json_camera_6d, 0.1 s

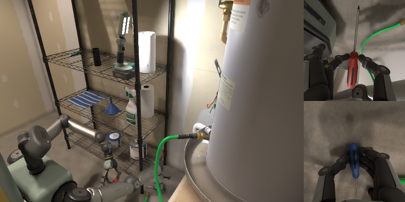R 69 681 1534, 17 91 38, -21 41 -89, 20, tips 0 -20 144, 23 16 146, 0 18 146, -23 19 146. L -253 538 1313, 25 95 -18, 88 -14 45, 21, tips 0 19 144, 23 -77 145, 0 -19 146, -23 -78 145. Camera 1355, 0 -88 -48
{"right": {"position": [0.069, 0.681, 1.534], "rotation": [0.962, -0.067, -0.263, -0.215, 0.407, -0.888], "gripper": 0.020, "thumb": [0.000, -0.020, 0.144], "index": [0.023, 0.016, 0.146], "middle": [0.000, 0.018, 0.146], "ring": [-0.023, 0.019, 0.146]}, "left": {"position": [-0.253, 0.538, 1.313], "rotation": [-0.405, 0.268, 0.874, 0.880, -0.145, 0.452], "gripper": 0.021, "thumb": [0.000, 0.019, 0.144], "index": [0.023, -0.077, 0.145], "middle": [0.000, -0.019, 0.146], "ring": [-0.023, -0.078, 0.145]}}

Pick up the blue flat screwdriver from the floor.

{"right": {"position": [0.070, 0.681, 1.533], "rotation": [0.963, -0.065, -0.263, -0.215, 0.407, -0.888], "gripper": 0.005, "thumb": [0.000, 0.008, 0.130], "index": [0.023, 0.000, 0.139], "middle": [0.000, 0.000, 0.140], "ring": [-0.023, 0.002, 0.140]}, "left": {"position": [-0.254, 0.537, 1.312], "rotation": [-0.405, 0.269, 0.874, 0.880, -0.144, 0.452], "gripper": 0.006, "thumb": [0.000, -0.009, 0.129], "index": [0.023, -0.077, 0.145], "middle": [0.000, 0.021, 0.121], "ring": [-0.023, -0.078, 0.145]}}
